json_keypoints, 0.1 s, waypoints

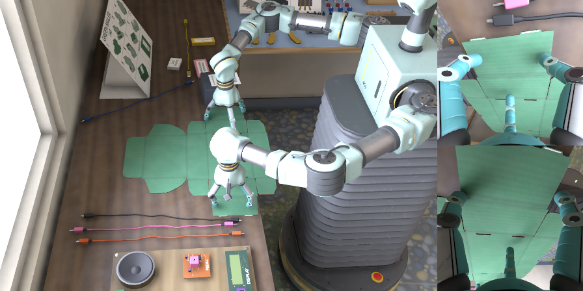R 531 -139 823, -10 4 -99, -94 32 10, 142, tips 0 -81 147, 71 41 146, -71 41 147. L 545 223 825, -14 -6 -99, 92 36 -15, 99, tips 0 58 147, 50 -29 147, -50 -29 147. Base. Camera 683 1113 1892, -7 -72 -69, -100 7 3
{"right": {"points": [543.0, -143.8, 942.5, 607.6, -165.4, 814.8, 455.1, -113.1, 831.6], "thumb": [0.0, -81.4, 147.1], "index": [71.1, 40.9, 146.3], "middle": [-71.1, 40.7, 146.9]}, "left": {"points": [561.3, 229.6, 944.1, 600.1, 244.2, 816.6, 489.9, 201.6, 834.2], "thumb": [0.0, 58.1, 146.7], "index": [49.6, -28.8, 147.0], "middle": [-49.8, -28.9, 146.7]}, "base": [0.0, 0.0, 0.000]}

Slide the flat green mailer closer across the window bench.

{"right": {"points": [542.8, -143.9, 939.9, 605.7, -165.0, 811.3, 453.5, -112.8, 830.3], "thumb": [0.0, -75.6, 148.5], "index": [71.1, 40.8, 146.7], "middle": [-71.1, 40.6, 147.0]}, "left": {"points": [561.7, 230.3, 939.6, 596.1, 243.9, 811.6, 489.6, 202.6, 831.0], "thumb": [0.0, 52.4, 146.6], "index": [49.9, -29.1, 147.0], "middle": [-49.8, -29.2, 146.5]}, "base": [-4.1, -0.1, 0.000]}
